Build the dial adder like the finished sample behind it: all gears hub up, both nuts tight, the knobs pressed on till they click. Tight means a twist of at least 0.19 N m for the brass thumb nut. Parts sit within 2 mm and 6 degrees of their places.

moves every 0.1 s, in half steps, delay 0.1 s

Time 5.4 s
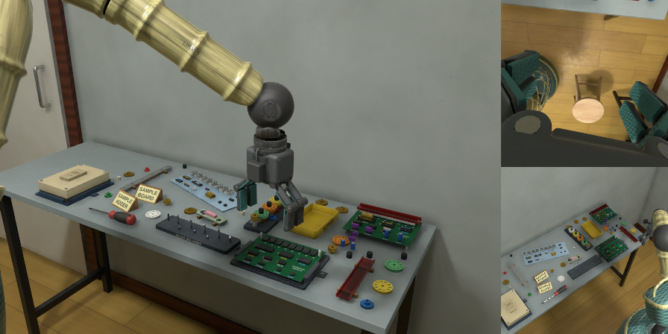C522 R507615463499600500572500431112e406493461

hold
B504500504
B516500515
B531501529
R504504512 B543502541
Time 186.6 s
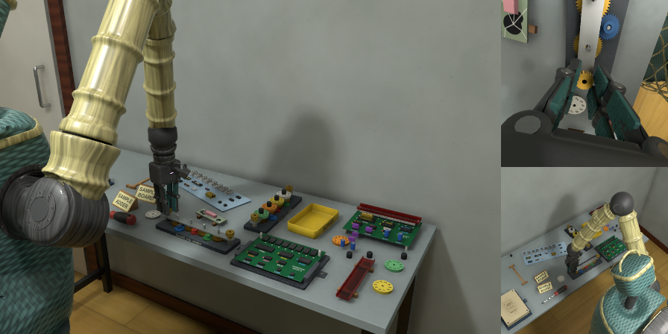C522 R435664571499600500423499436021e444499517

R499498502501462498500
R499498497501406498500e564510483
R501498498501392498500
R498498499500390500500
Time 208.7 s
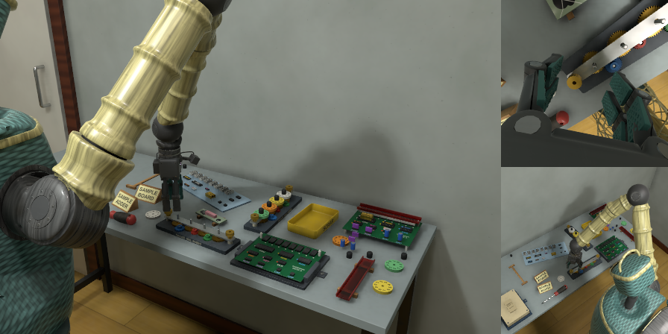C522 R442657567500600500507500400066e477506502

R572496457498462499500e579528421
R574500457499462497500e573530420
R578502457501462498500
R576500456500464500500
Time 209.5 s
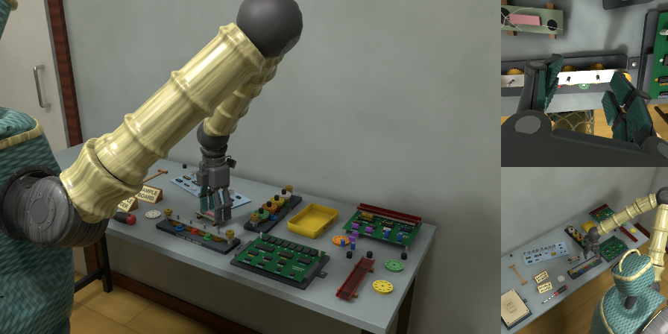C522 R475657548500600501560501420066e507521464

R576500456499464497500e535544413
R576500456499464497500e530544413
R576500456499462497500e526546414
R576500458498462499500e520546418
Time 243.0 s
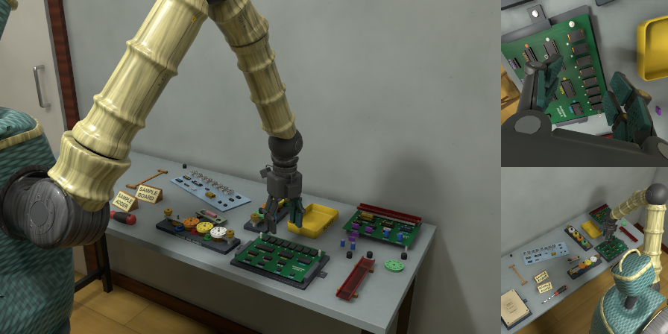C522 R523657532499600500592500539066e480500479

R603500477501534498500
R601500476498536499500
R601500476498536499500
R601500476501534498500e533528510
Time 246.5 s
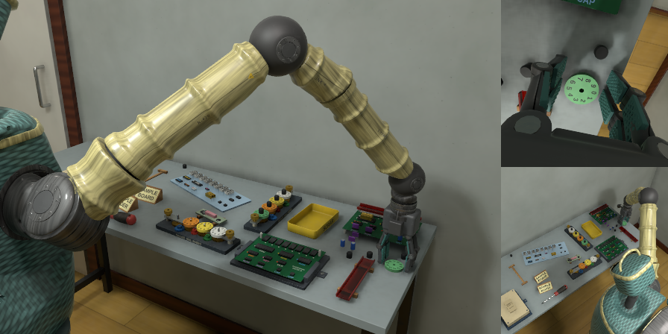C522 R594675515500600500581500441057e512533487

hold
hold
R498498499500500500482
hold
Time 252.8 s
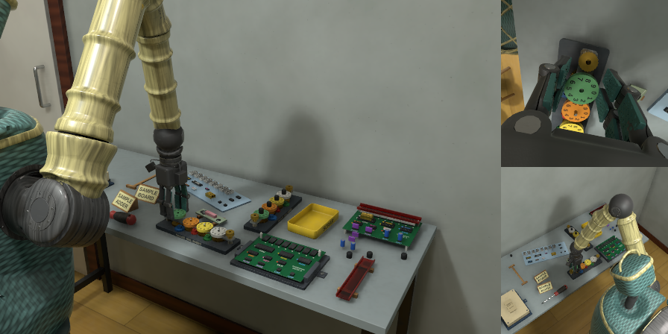C522 R441664567500600500563500578047e438497517

R500510500
R498510499
R498510499
R500508500
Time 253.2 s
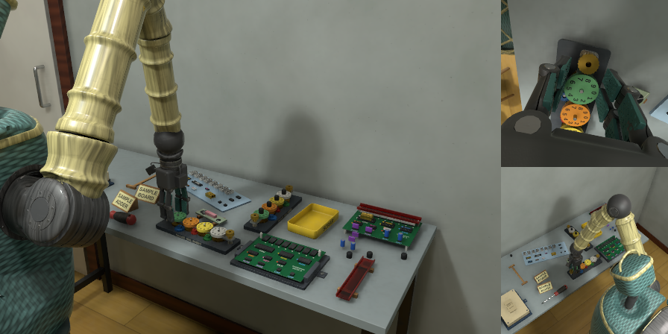C522 R441667567500600500563500578047e438498520

hold
hold
R500500500
hold
hold
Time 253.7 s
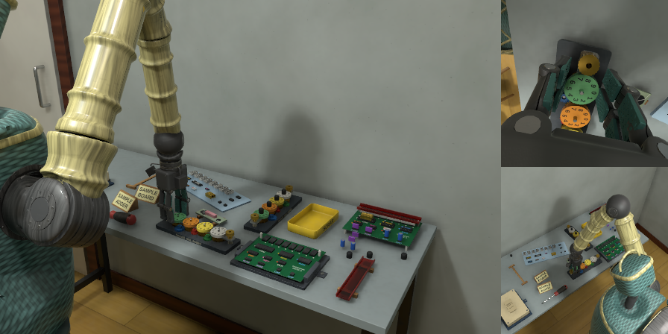C522 R441667567500600500563500578047e438499520

hold
R500500500500500500510
R500500500500500500505
hold
hold
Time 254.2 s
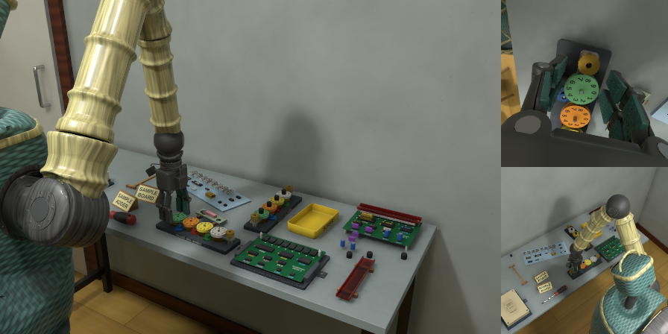C522 R441667567500600500563500578054e438499520

R498496499
R498490499
R500482500
R500472500
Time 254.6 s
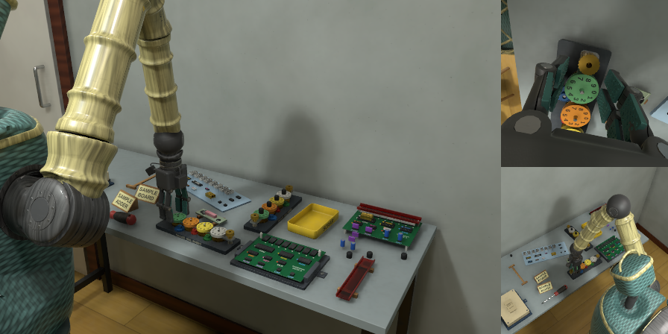C522 R440666567500600500563500578052e438498519

R498464512500506500486
R495458543500520500500
R493462574500532500500
R492476595500534500500
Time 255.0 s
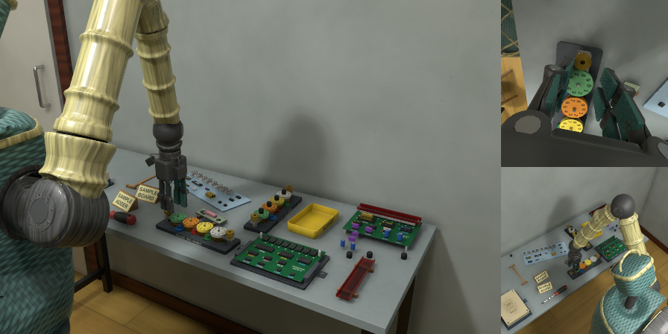C522 R440659571500600500568500573037e436495515

R490490605500536500500
R489498609502536501500
R489500609502536501500
R489500609502534501500
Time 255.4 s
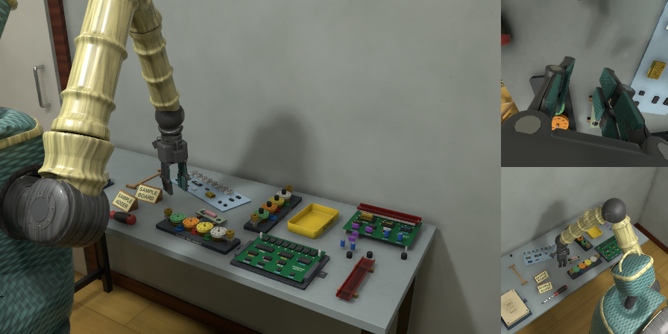C522 R438656593500600500585500552038e428500525

R491500610502534501500
R490500607500536500500
R490500607500536500500e479548556
R489500609502534501500e502550552
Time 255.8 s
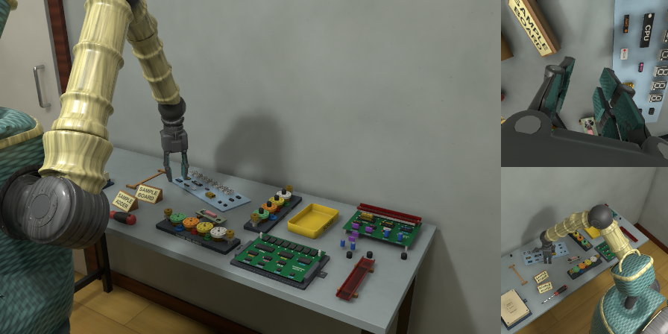C522 R436656617500600499596500527038e421509538

R491500610502534501500e522552549
R493500609503536499500e527556548
R492500608503536499500e524560550
R489500609502536501500e519568552
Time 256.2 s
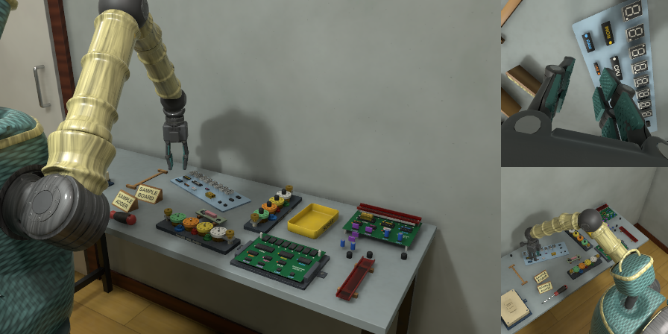C522 R433656642500600499600500501038e424521550

R492500608502534501500e517574551
R492502608503534499500e521582553
R491506603503536499500e515586551
R493510592502536501500e510588548
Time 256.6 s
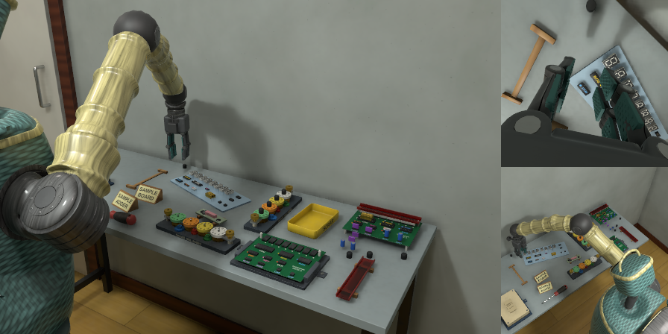C522 R431656666500600499597500475038e428538562

R494516573502536501500e500578539
R498518544503534499500e495552526
R499516521503528499500e500528513
R500508506503516499500
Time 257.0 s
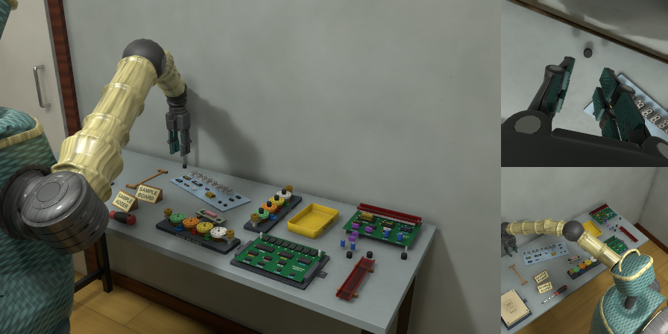C522 R429659681500600499586499449038e428555571

hold
hold
hold
R500500500
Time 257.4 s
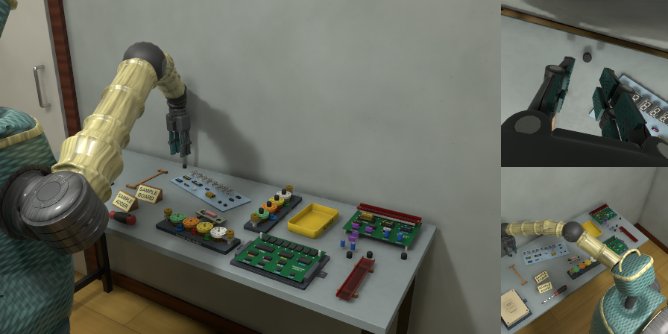C522 R429660682500600500582500443038e428556571

R500508500500500500484
R501528503
R501544503
R501550503
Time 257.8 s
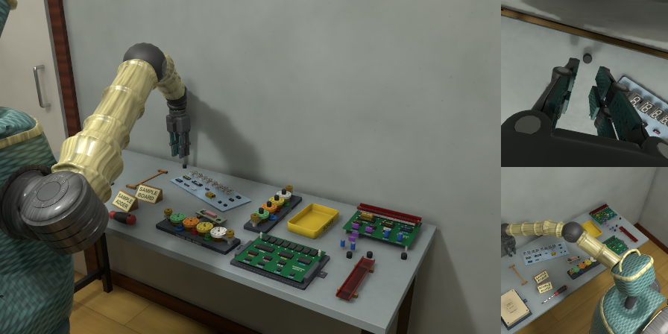C522 R430662683500600500582500443021e428558572

R501542503
R500534500
R500526500
R500516500
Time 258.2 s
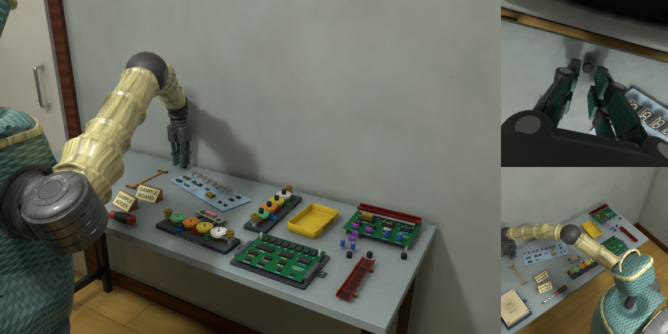C522 R430672683500600500582500443022e428563574

R500510500
hold
hold
hold
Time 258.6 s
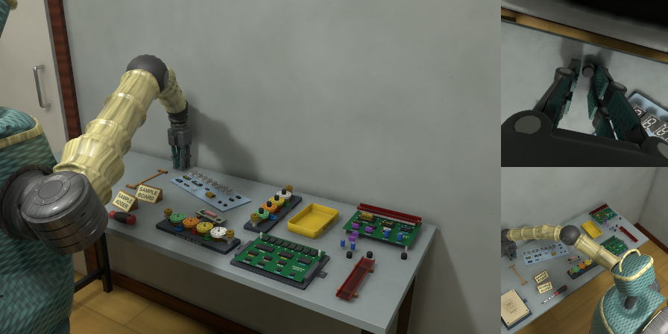C522 R430675683500600500582500443022e428565575

R501498498500500500487
R501494498
R499480497
R498462499
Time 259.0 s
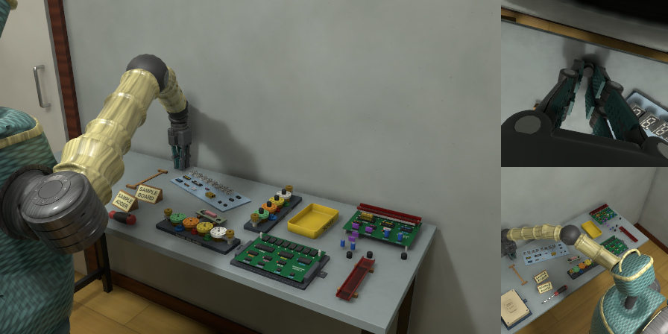C522 R430674683500600500582500443015e428564574

R500444500
R501434496500500500494
R502436471
R504442444
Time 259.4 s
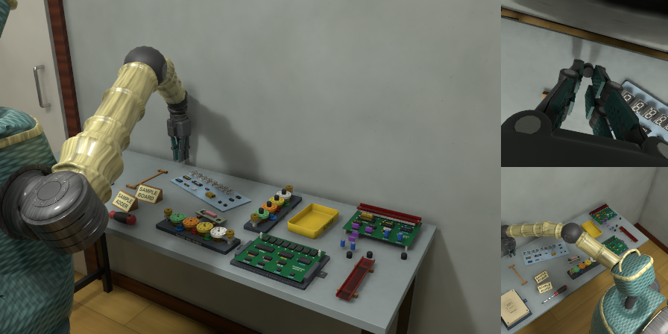C522 R430664683500600500582500443014e428558572

R508460417
R509480403499500502500e521408444
R509494397e522418442
R510498395e517426444
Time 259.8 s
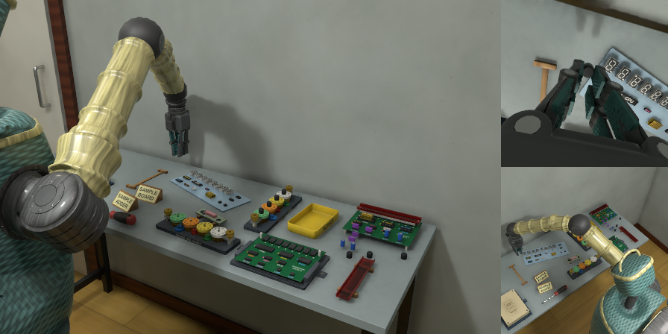C522 R431655666500600501582500443014e430537561

R508500392
R510500395
R510502395
R510500395
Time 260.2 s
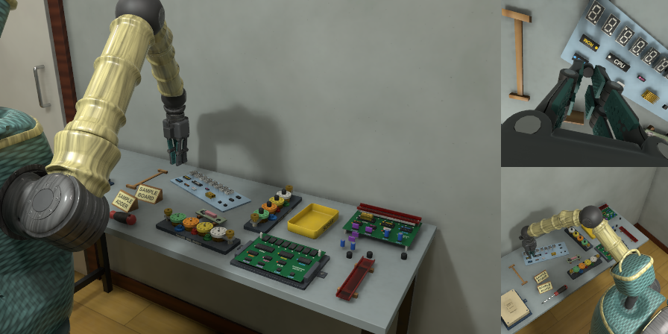C522 R433655643500600501582501443014e433521548

R510500393
R510500393
R510500395
R509500397
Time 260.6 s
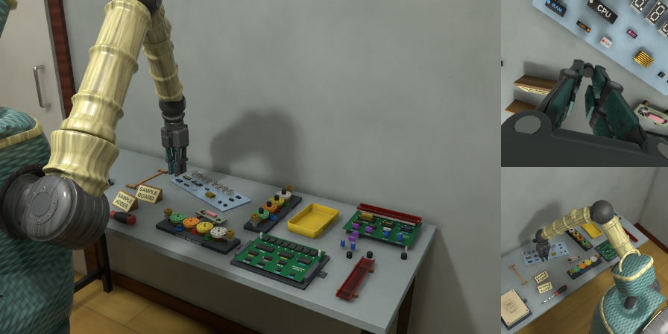C522 R436655619500600501582500443014e434509536

R510500395e514462445
R510500393
R510500395
R508500394
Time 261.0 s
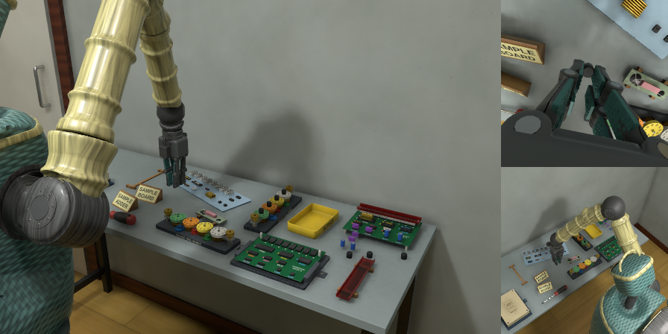C522 R438655596500600501582500443014e436500524

R509502397
R510504399
R508512411
R506518427
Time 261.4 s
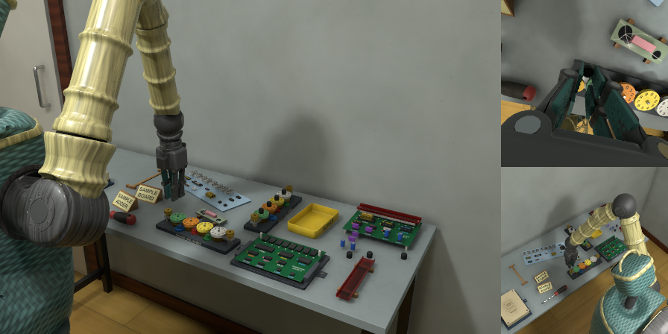C522 R440655573500600501582500443014e437494512

R504520455
R501520479
R501512492
R501504498
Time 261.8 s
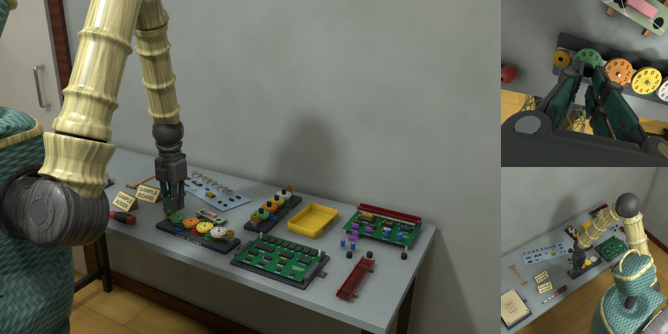C522 R441659562500600500582500443014e437493510

hold
hold
hold
R497500501
R497502501
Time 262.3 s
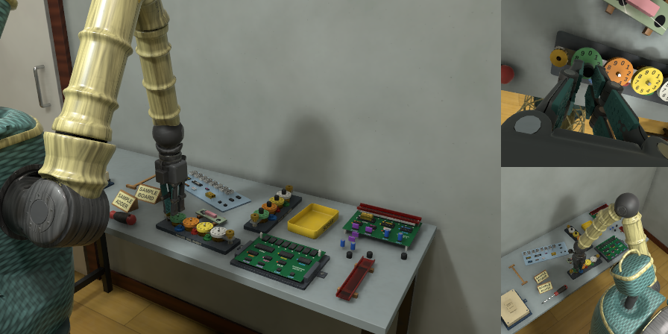C522 R441660562500600500582500443014e437493511

R497506501
R499508502
R500510500
R500510500
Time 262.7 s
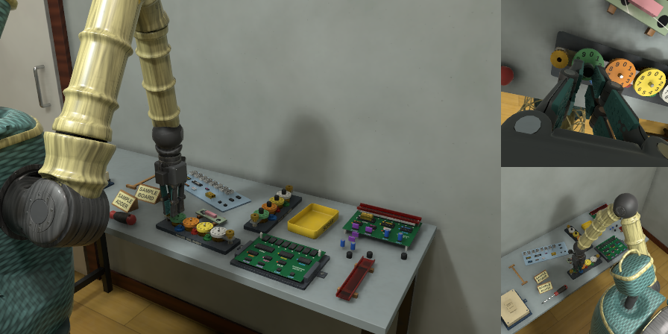C522 R441661562500600500582500443014e437494512

R500510500
R500510500
R500512500
R500512500
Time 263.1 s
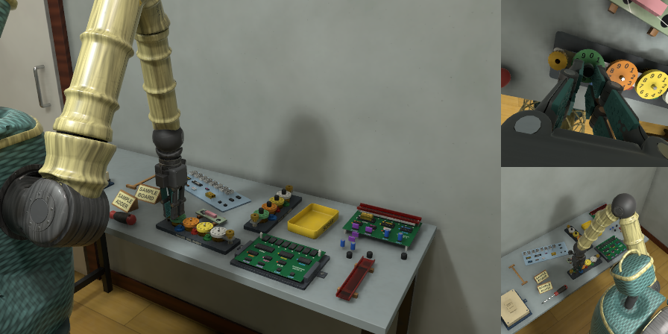C522 R441663562500600500582500443014e437495514

R500506500
R500498500
hold
hold
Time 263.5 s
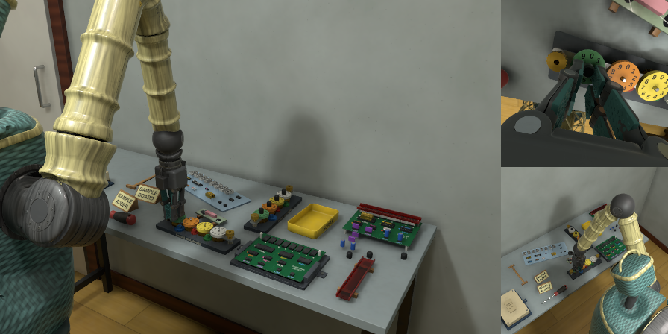C522 R441664562500600500582500443014e437496515

hold
hold
hold
R500498500500500500510
R500498500500500500505
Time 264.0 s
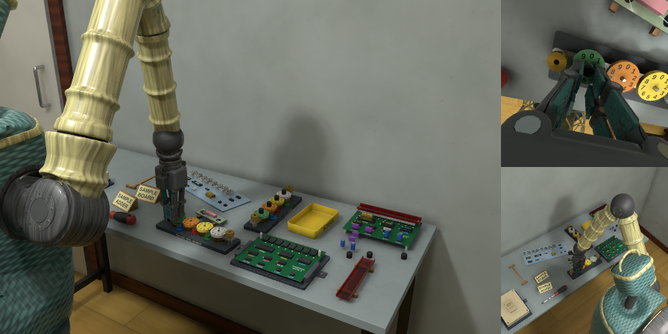C522 R441664562500600500582500443014e437496515

hold
hold
R500494500
R498478499
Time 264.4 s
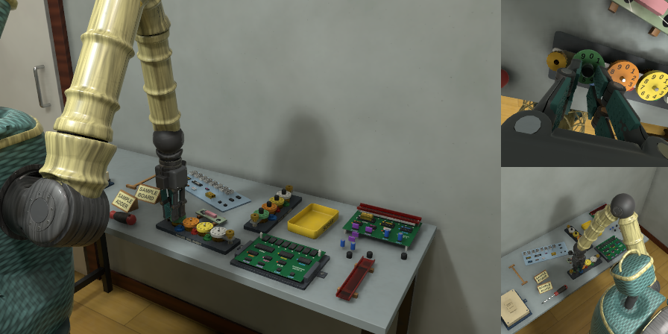C522 R441664562500600500582500443020e437495515

R510466497500500500518
R538464489500498500500
R570470484
R594484478
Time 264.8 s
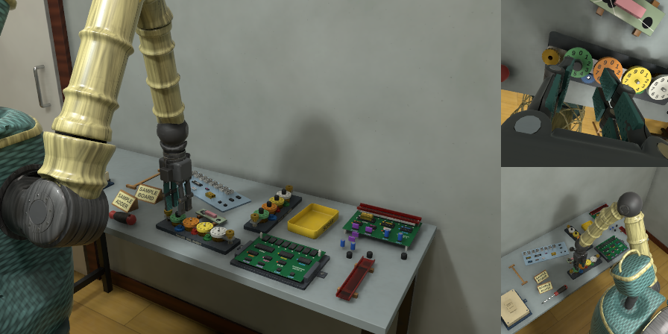C522 R447657561500600500583500444038e440492508

R604494473
R607498472498498499500
R606500474
R609502472499498497500
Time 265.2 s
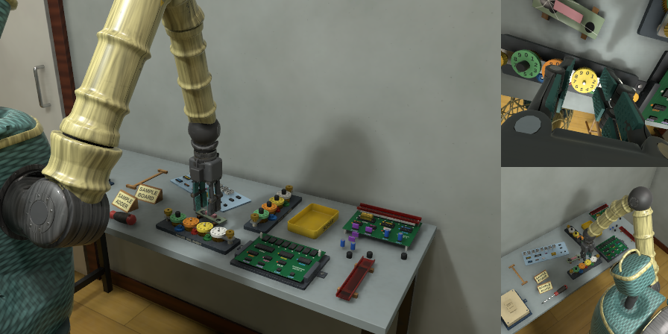C522 R469655555499600500583501445038e455493498

R608502474e564516460
R608500474501498498500e566518456
R611500473501498498500e560518459
R607500472499498497500e555520461
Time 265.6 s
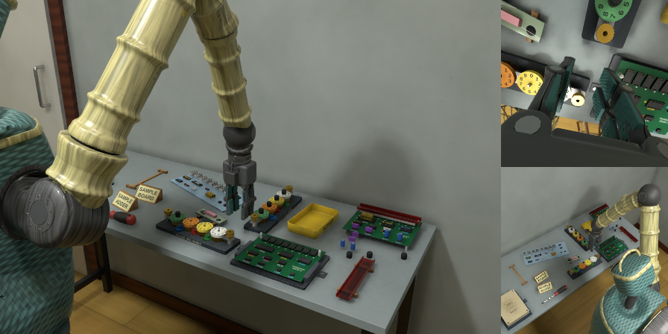C522 R493656549499600501584501446038e470497488

R606500474
R608500474
R609500472499498497500
R608500474
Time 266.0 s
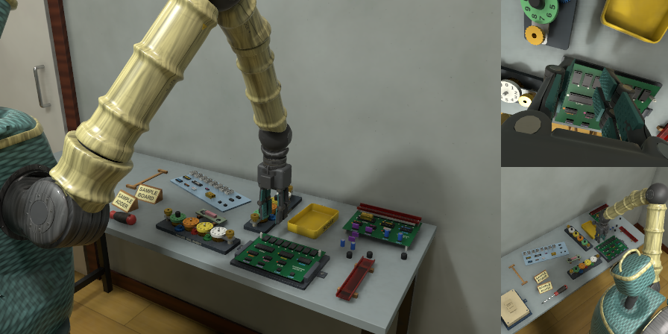C522 R517656543499600500585501447038e483502479

R606500474
R606500474501498498500e552534460
R608500474e552538460
R609500472498498499500e548538469
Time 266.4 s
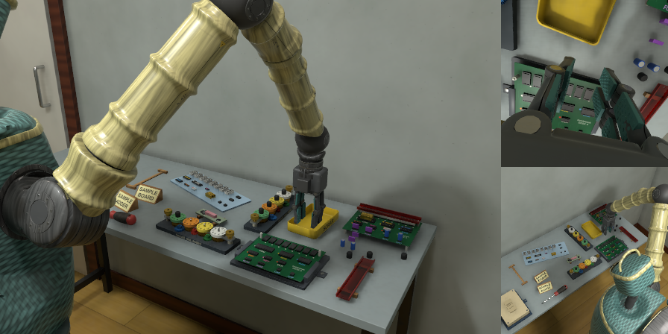C522 R541656538500600501585501448038e495509470

R606500474498498499500e544540474
R605498475e541540475
R604498473501498498500e541542477
R606498474e541544481
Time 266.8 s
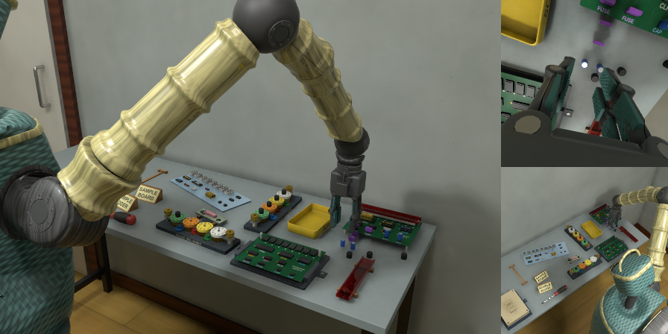C522 R564655532499600500586501449038e505518463

R606502474499498497500e540548485
R605502475e538550489
R601504476
R588506477501498498500
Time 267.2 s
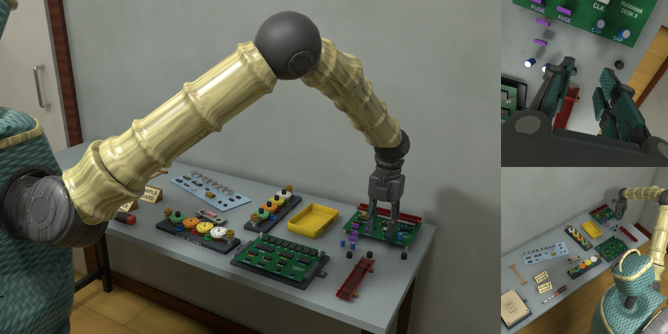C522 R588656526499600500587501450038e514529458

R568512485
R540516491
R518514496
hold
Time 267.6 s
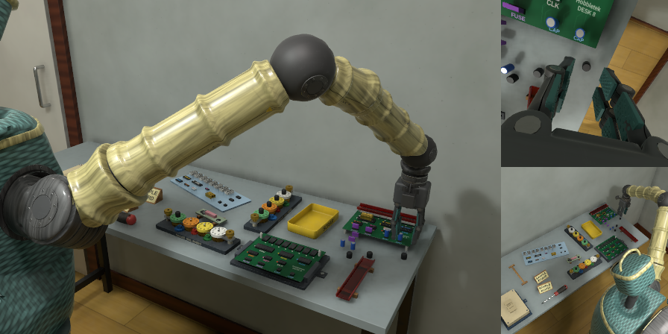C522 R601660523499600500587501451038e521539458

hold
hold
hold
hold
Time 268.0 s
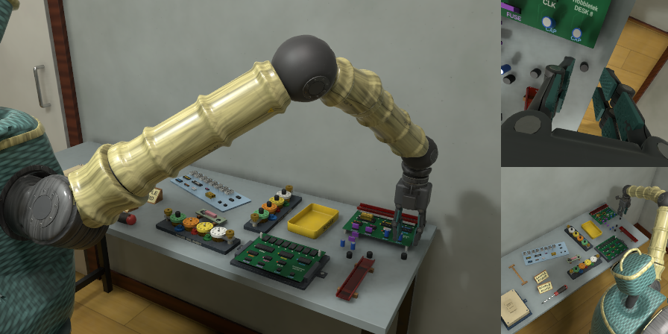C522 R601660523500600500587500451038e521539459

hold
R497500501
hold
hold
